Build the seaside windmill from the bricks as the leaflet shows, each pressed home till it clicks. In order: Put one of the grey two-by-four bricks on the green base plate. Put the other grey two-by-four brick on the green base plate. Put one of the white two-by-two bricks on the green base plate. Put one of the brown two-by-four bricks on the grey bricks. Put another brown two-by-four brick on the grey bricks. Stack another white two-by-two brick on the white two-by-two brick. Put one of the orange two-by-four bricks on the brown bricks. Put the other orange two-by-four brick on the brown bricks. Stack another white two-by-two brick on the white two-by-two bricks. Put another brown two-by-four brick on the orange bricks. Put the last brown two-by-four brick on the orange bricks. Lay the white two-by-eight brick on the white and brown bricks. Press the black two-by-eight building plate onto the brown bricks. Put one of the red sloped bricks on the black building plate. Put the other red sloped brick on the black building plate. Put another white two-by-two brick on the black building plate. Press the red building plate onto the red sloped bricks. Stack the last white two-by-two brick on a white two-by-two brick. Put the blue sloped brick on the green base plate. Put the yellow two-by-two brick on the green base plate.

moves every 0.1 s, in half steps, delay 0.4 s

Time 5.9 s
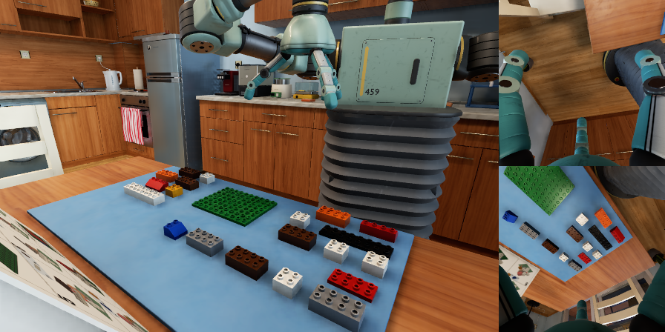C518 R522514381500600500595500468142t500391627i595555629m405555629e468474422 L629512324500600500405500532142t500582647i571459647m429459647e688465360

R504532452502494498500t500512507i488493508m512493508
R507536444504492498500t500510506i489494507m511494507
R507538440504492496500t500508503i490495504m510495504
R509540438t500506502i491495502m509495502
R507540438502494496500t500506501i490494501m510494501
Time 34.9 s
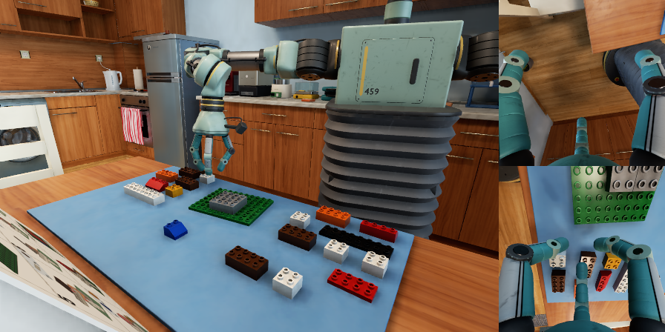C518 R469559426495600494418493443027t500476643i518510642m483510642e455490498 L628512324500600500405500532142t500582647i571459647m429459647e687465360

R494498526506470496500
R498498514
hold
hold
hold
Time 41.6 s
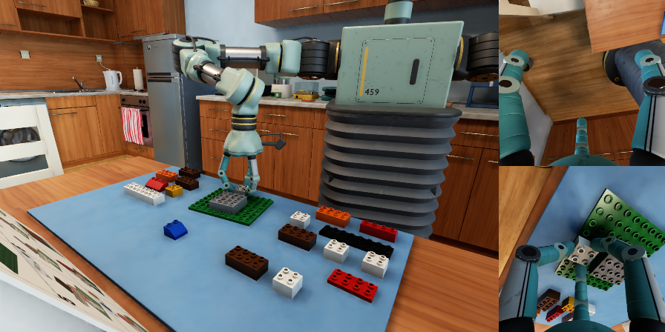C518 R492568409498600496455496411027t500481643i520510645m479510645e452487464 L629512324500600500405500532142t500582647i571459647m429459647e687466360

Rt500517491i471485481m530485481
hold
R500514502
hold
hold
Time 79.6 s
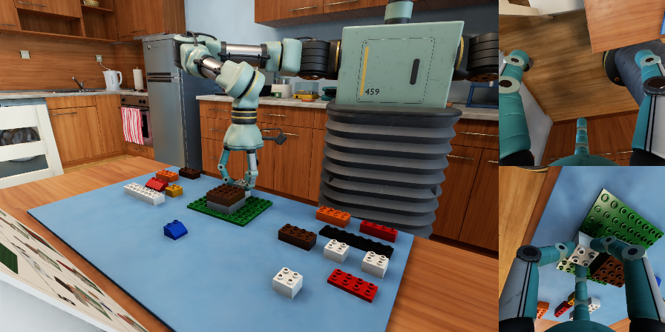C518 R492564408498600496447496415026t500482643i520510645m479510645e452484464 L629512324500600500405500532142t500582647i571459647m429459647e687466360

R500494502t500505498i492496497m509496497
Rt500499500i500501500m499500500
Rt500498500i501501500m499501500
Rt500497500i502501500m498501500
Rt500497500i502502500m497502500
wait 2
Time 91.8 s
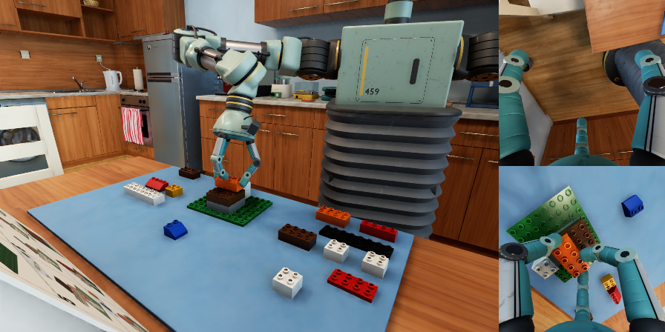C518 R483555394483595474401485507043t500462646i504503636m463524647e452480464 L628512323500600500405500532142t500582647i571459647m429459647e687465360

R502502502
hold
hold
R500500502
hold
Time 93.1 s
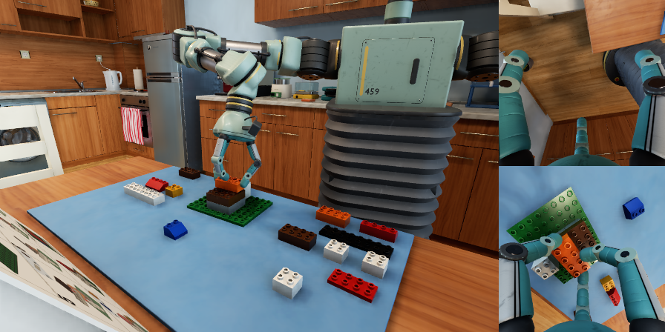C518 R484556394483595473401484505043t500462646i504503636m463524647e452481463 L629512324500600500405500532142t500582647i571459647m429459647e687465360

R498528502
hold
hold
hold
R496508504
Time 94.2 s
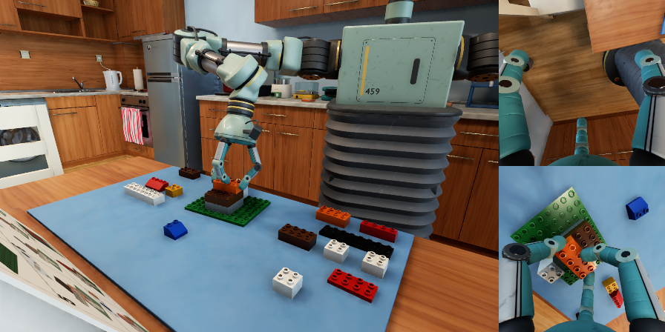C518 R484557394484595474401485506040t500467645i505503636m470534645e452482463 L629512323500600500405500532142t500582647i571459647m429459647e687465360

Rt500486501i524514508m486500501
Rt500486501i531517509m483498501
Rt500490501i530517508m488495501
Ri519511504m497494500
Rt500499500i510506501m503494500
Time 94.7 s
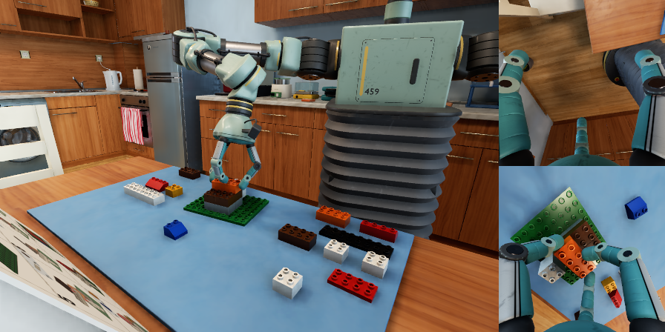C518 R484557394484595473401485506047t500464645i507505637m466535646e452482463 L629511324500600500405500532142t500582647i571459647m429459647e687465360

Rm505494499
Ri503501500m504496500
Rm504497500
Rm502498500
Rm502498500
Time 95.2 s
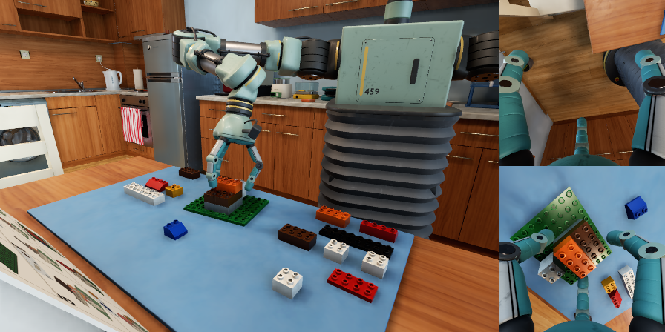C518 R483557394483595473401484505086t500451646i541524646m453529647e452482463 L628512324500600500405500532142t500582647i571459647m429459647e687465360

hold
hold
R500476502
R504456500500498500500
R526444496506486500500
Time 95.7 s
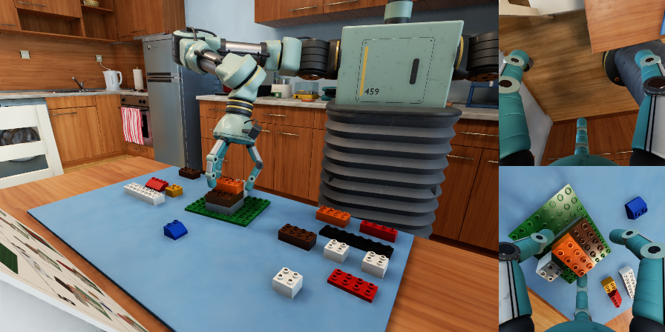C518 R483557394483595473401484505084t500450646i543525646m456526646e452482463 L628512324500600500405500532142t500582647i571459647m429459647e687465360

R554452493512472502500
R584474487518462502500m499500500e521456410
R606496481520456502500e527462386
R618512479520456500500
R622522479520454500500
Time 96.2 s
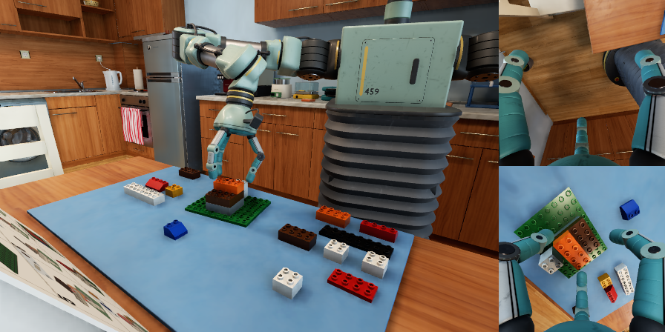C518 R487550393485596475401484499083t500450646i543525646m457525647e453478462 L628511324500600500405500532142t500582647i571459647m429459647e687465360

R622524479518456498500
R622526481518454498500
R622526481516454496500
R620526481516454496500
R614526481514454494500
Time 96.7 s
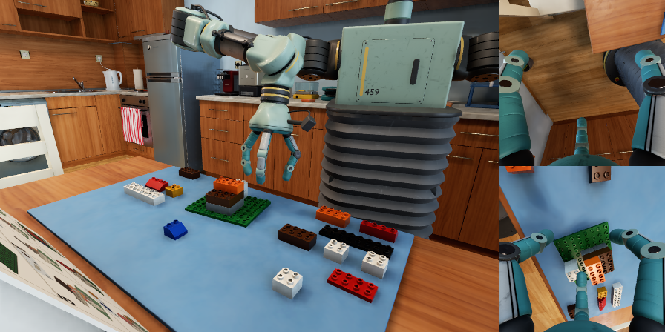C518 R510552389490598485407485466083t500450646i543525646m457524646e461472436 L629512323500600500405500532142t500582647i571459647m429459647e687465360

R604522483514454494500
R584518485514454492500
R564514491514456492500
R538508494510470494500
R518502500504484496500
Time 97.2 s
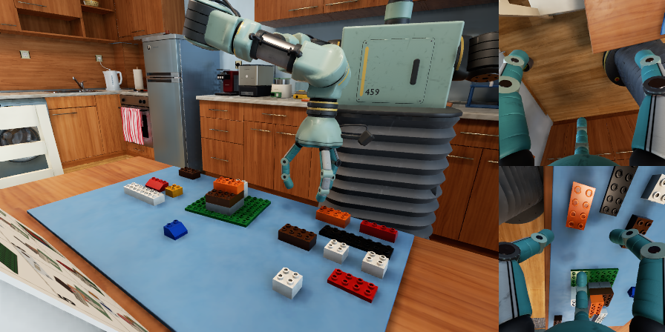C518 R535558386496600494424493436084t500450646i543525646m457525646e476474413 L629512323500600500405500532142t500582647i571459647m429459647e687465360

hold
hold
R498498502
hold
hold
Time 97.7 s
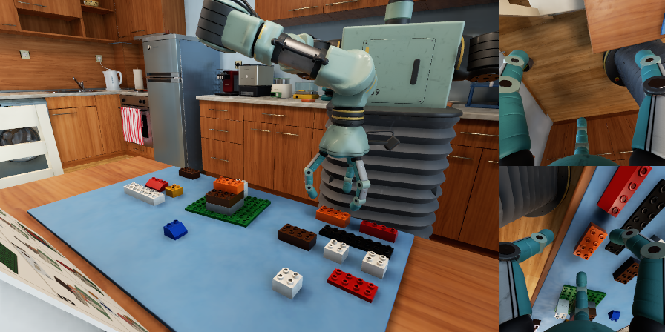C518 R544560384500600500438500422084t500450646i543525646m457525646e482476406 L629512323500600500405500532142t500582647i571459647m429459647e688465360

hold
hold
R498500502
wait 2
R498516504
R498532504
R500542504
R500538502
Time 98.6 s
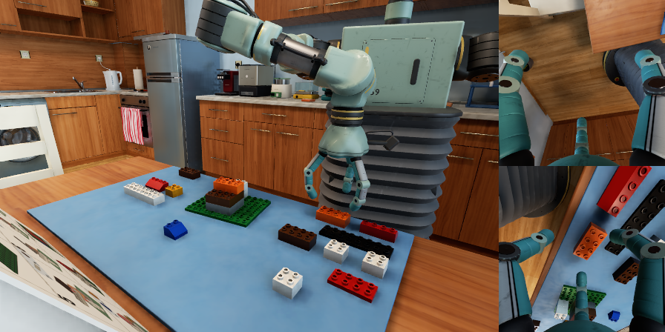C518 R543560384500600500438500422084t500450646i543525646m457525646e482476407 L629512324500600500405500532142t500582647i571459647m429459647e688465360

R500528502
R500520502
R500512504
hold
hold
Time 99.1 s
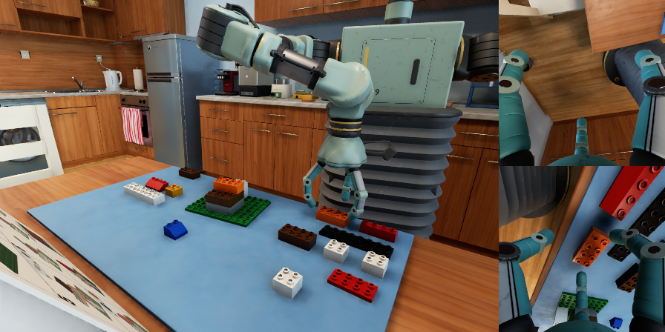C518 R543567384500600500438500422084t500450646i543525646m457525646e482481405 L629512323500600500405500532142t500582647i571459647m429459647e688465360

hold
Rt500504500i496498500m504498500
Rt500512500i490494500m511494500
Rt500512500i490494500
Rt500512500i490494500m511494500
Rt500512500i500501500m499502500
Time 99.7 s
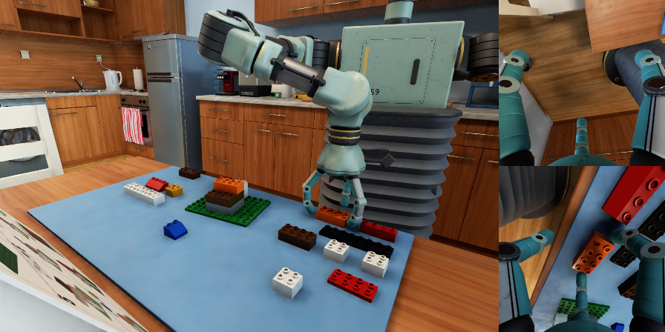C518 R543569384500600500438500422083t500450646i543525646m457524646e482482405 L629512324500600500405500532142t500582647i571459647m429459647e688465360

Rt500511500
Rt500503499i489496498m510496498
Rt500509496i477488493m524488493
Rt500517491i466481486m535481486
Rt500519491i464483484m537482484
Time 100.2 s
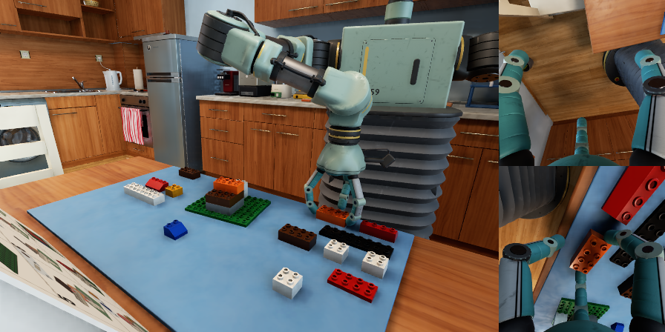C518 R543569384500600500438500422063t500470646i539521647m461521647e482482405 L629512324500600500405500532142t500582647i571459647m429459647e688465360

Rt500512494
Rt500506497
Rm536490485
hold
hold
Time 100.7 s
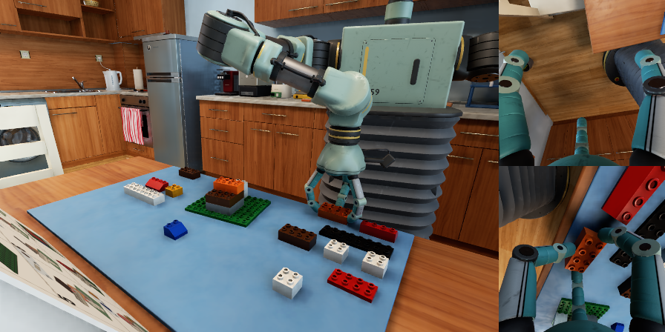C518 R543569384500600500438500422047t500482640i537510645m464511645e482482405 L629512324500600500405500532142t500582647i571459647m429459647e688465360

R500488502
R500478502
R500464502
R498458502500502500500m536491485
R492460502502516500500
R484468502502530500500
R476476504502544500500
R468482504502548500500
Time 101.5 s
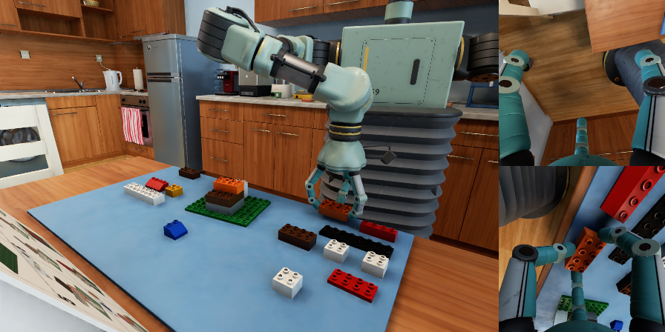C518 R543566384500600500438500422047t500482640i537510645m464511645e482479406 L629512323500600500405500532142t500582647i571459647m429459647e688465360

R464482506502548500500i464491485
R460484506502548498500m537491485
R458482506502548500500
R456484506502548500500
R456484506502548500500m537492485
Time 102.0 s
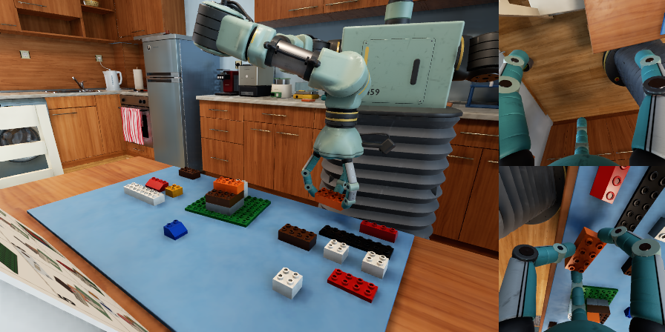C518 R539560384500600501421501439047t500482640i537510645m464511645e478478410 L629512323500600500405500532142t500582647i571459647m429459647e688465360

R456484506502548500500t500505498
R456484506502548500500
R456484506502548502500
R456484506502548502500
R456484506504548502500
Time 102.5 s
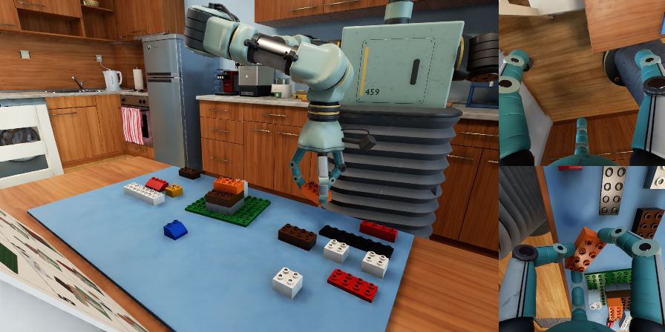C518 R530557385501600503405502470047t500482640i537510645m464511645e471478418 L629512324500600500405500532142t500582647i571459647m429459647e688465360

R456486506504548500500i463492485
R456486506504548500500
R458486506502548502500
R458484506502548502500
R456484504502548502500
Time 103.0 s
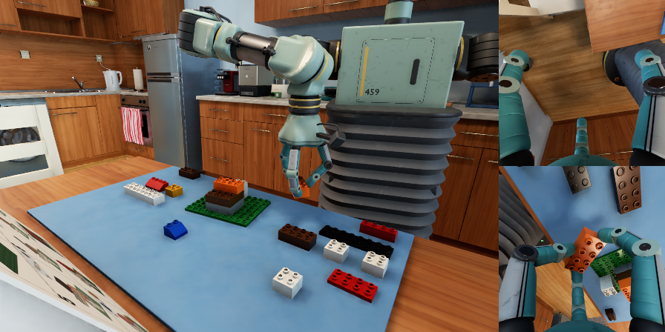C518 R521554386502600504400502504047t500482641i537510645m464511645e466478426 L629512324500600500405500532142t500582647i571459647m429459647e688465360

R456484504504548502500
R456486506504548502500
R456486506504548502500
R456484506502548502500m537493485
R456484506502548502500
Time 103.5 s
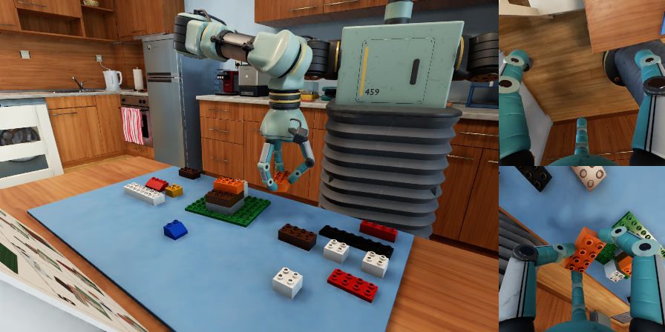C518 R513552386503600505406501535047t500482641i537510645m464511645e462478431 L629512324500600500405500532142t500582647i571459647m429459647e688465360

R458484506504548504500e492492522
R458486506504548504500
R458486506504548504500
R456486506504546502500
R456486506504546502500i463493485
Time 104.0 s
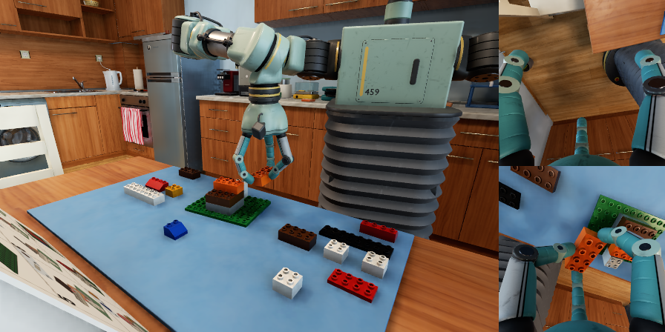C518 R503549387504600507426498568047t500482641i537510645m464511645e459478439 L629512324500600500405500532142t500582647i571459647m429459647e688465360

R456488506504548502500
R456490504504548504500m538493485
R456492506504548504500
R458494504504548504500
R460496506504548504500
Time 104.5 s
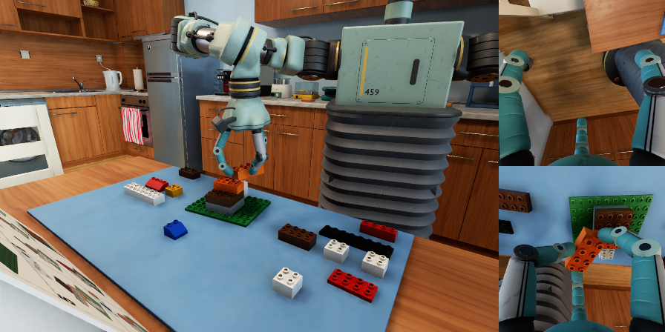C518 R494547388504600508453495588047t500482641i537510645m464511645e457477444 L629512324500600500405500532142t500582647i571459647m429459647e687465360

R464500504504548504500
R468504506504548504500i462493485
R474510504504548504500
R480514504506546504500
R488516502506546506500
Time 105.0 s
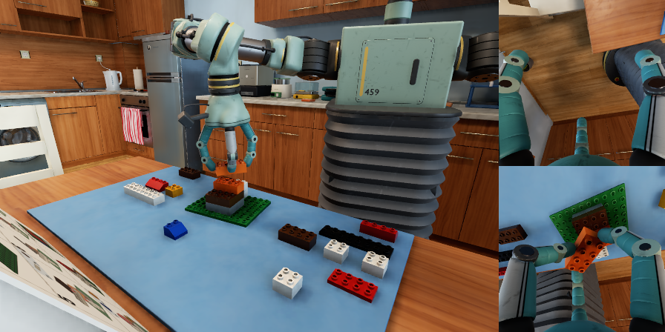C518 R485546388505599510484491598047t500482641i537510645m464512645e456478447 L629512324500600500405500532142t500582647i571459647m429459647e687465360

R494518502506546506500
R498516502504548506500
R500512502504546504500
R502506502502532502500
hold
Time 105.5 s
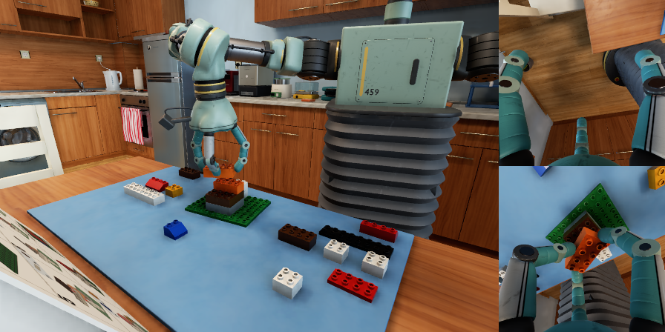C518 R480549389506599512521487597047t500482641i537510645m464512645e455480448 L628512324500600500405500532142t500582647i571459647m429459647e687465360

Rt500504498
hold
hold
Rm538492484
hold
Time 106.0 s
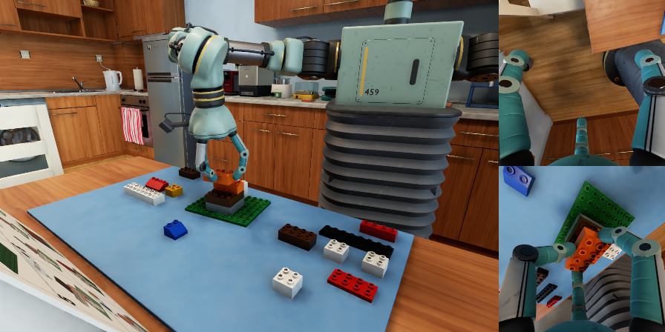C518 R479551389506599512544486589047t500482641i537510645m464512645e455482448 L628512324500600500405500532142t500582647i571459647m429459647e687465360

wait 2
R504508500500504502500
R506520500500506502500
R506528500500506502500
R504528502
R502522502i461494484
R502516504
R502508504
R502504502t500504499i462494485
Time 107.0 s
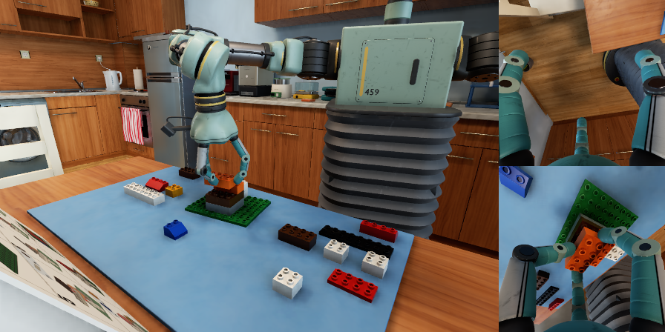C518 R480554388506599512547486587047t500482641i537510645m464512645e455484447 L629512324500600500405500532142t500582647i571459647m429459647e687465360

R500502502
hold
R500500502t500504498i461494484
R502502502
hold
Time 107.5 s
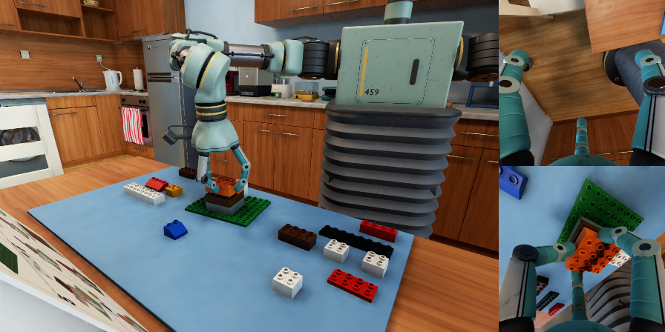C518 R480557389506599512547487587047t500482641i537511645m464512645e455485447 L628512324500600500405500532142t500582647i571459647m429459647e687465360

Ri462494485m538493485
hold
Rm538492484
hold
hold
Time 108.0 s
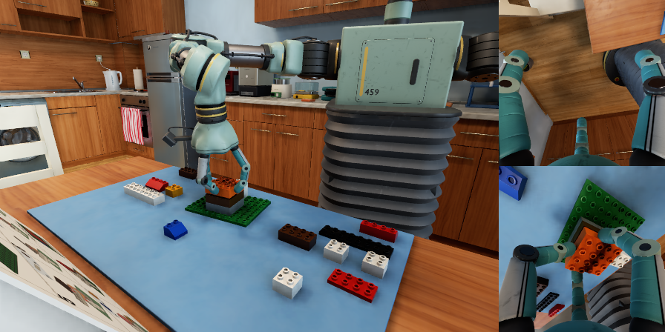C518 R480558389506599512547487587047t500482641i537511645m464512645e455486447 L629512324500600500405500532142t500582647i571459647m429459647e687465360

R502502502
R502506502
R502510502
R502516502t500503499
R500522502m538493485
R500526502
R500530502t500506497i464490486m534489486
R500532502
hold
Rm533489487
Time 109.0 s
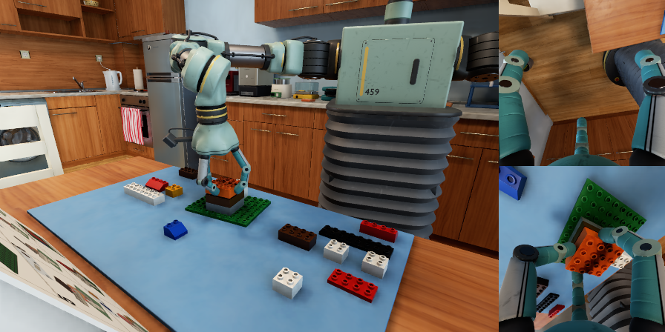C518 R480559388506599512547487587047t500483641i537511645m465512645e455487447 L629511324500600500405500532142t500582647i571459647m429459647e687465360

Rt500505498
Rm533489488
hold
hold
R500510506
R500496506t500503499i473489492m524490492e500490502
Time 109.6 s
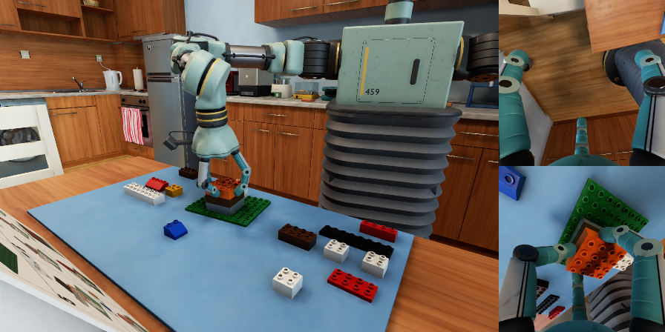C518 R481560388506599512547487587046t500484640i538511644m465512644e456487446 L629512324500600500405500532142t500582647i571459647m429459647e687466360

R500492504t500501500i490497499m509497499
Rt500500499i500501500m500501500
Rt500499499i501502500m499502500
Rt500498500i502502500m498502500
Rt500497500i503502500m498502500
Rt500478505i510510501m491510501
R500498502t500474505i509514501m490514501
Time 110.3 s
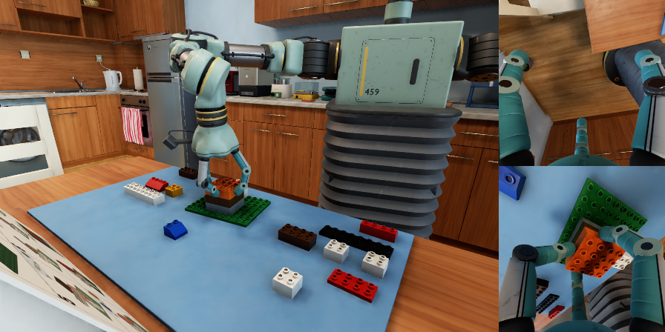C518 R480560388506599512547486587049t500482640i540510645m463512645e455486447 L628512323500600500405500532142t500582647i571459647m429459647e687465360

Rt500476505i504512502m493511502
Rt500487502i498506501m499505501
Rt500493501i495502500m503501500
Ri496500500m503500500
hold
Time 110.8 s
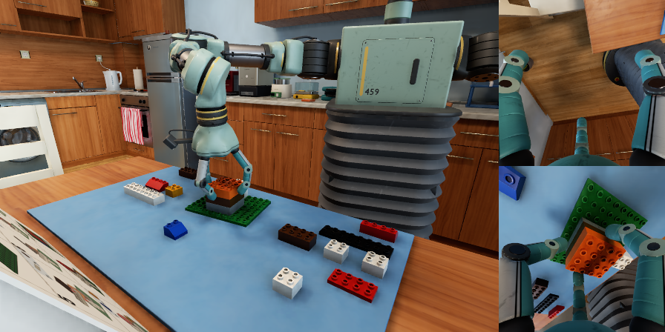C518 R480559388506599512547487587079t500460645i548521646m455522646e455486447 L629512324500600500405500532142t500582647i571459647m429459647e688465360

hold
R502476502
R502454500500498500500
R504434496498486498500
R508432486496470498500t500504500i496498500m504498500
R522444464494456498500t500512500i489494500m511494500
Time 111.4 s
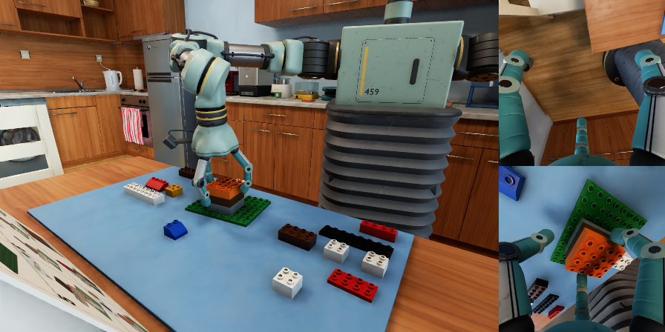C518 R480560389506599512547487587084t500450646i544525647m456525646e455485447 L628512324500600500405500532142t500582647i571459647m429459647e688465360

R535462442492452498500t500512500
R543484424494450496500t500512500i489494500m510494500
R547500418494450496500t500504500i497498500m503498500
R547512416494450498500t500508498i490494497m510494497
R547518418492452498500t500503500i497499500m502499500
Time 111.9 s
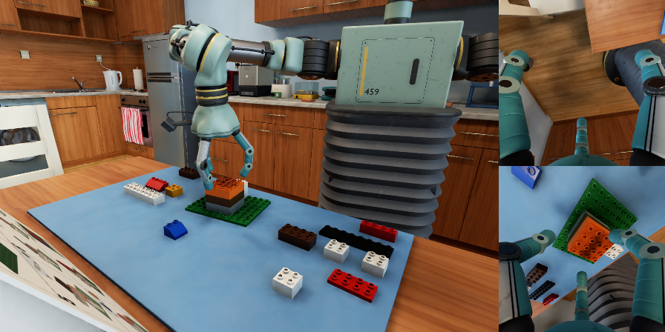C518 R482548385505599511531488594071t500457646i538522647m462522646e457479444 L628511324500600500405500532142t500582647i571459647m429459647e687465360

R547520418492452498500t500504500i496498500m503498500
R547522418492452498500t500504499i494497499m505497499
R547522418494450500500t500515495i481489492m519489493
R547522418494450500500t500502500i497498500m503498500
R545522418494450500500t500496502i505503502m496502502
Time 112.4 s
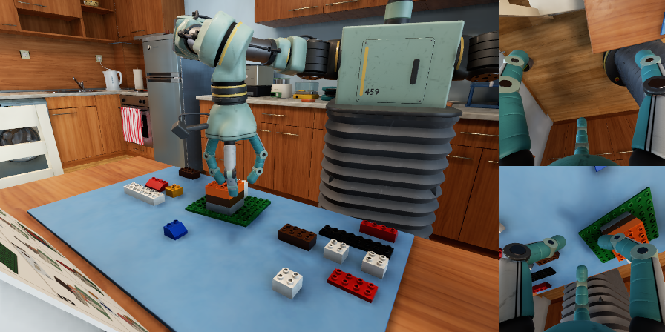C518 R492549368504600508496492600049t500468646i528516646m472516645e465479427 L629512323500600500405500532142t500582647i571459647m429459647e688465360

R545522418494452500500
R545522420494452500500
R543520422492452500500
R541520430494450500500
R535516438494450502500
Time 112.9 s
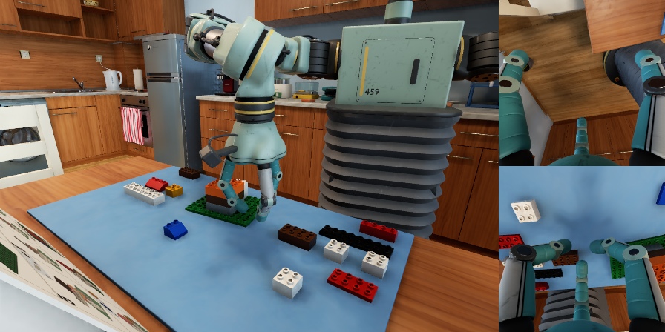C518 R500554352502600506464496593034t500473645i521512645m479512644e474481414 L629512323500600500405500532142t500582647i571459647m429459647e688465360

R528512450494450502500
R520508464494454502500
R512504480496468502500
R504500492496482500500
R502498500498494500500
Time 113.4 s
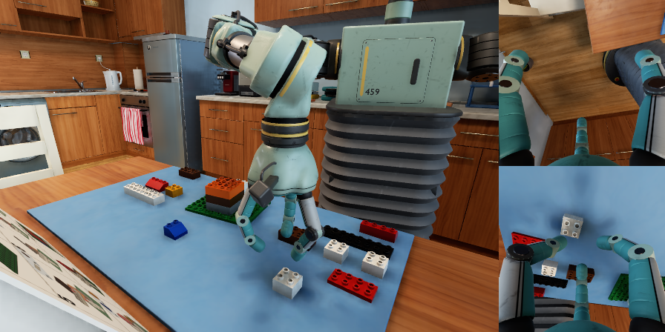C518 R510559335501600502431499573046t500469646i527516646m473515646e490485399 L629512323500600500405500532142t500582647i571459647m429459647e688465360

hold
hold
hold
hold
hold
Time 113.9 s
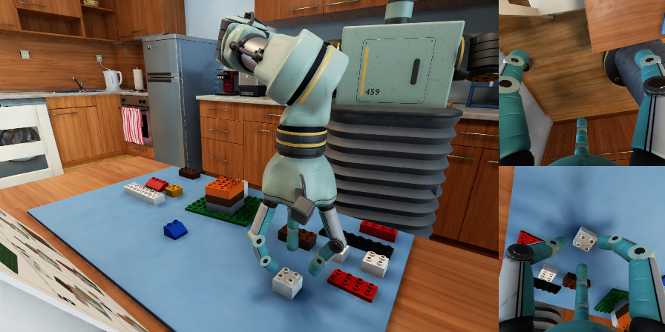C518 R512560331500600500419500559046t500469646i527516646m473515646e492486397 L629512324500600500405500532142t500582647i571459647m429459647e688465360

R498498504
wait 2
R496516504
R496532504
R496542504
R498536502
R500528502
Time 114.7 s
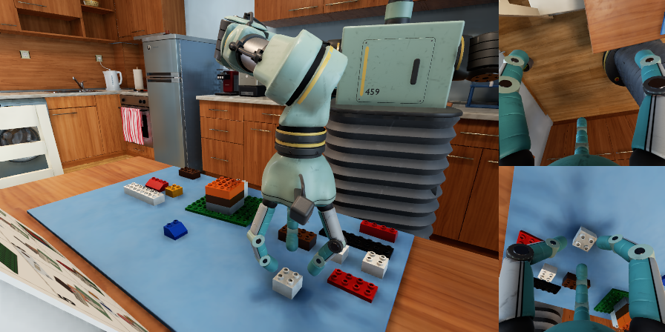C518 R512561331500600500419500559046t500469646i527516646m473515646e492486397 L629512324500600500405500532142t500582647i571459647m429459647e688465360

R500520504
R500512504
hold
hold
hold
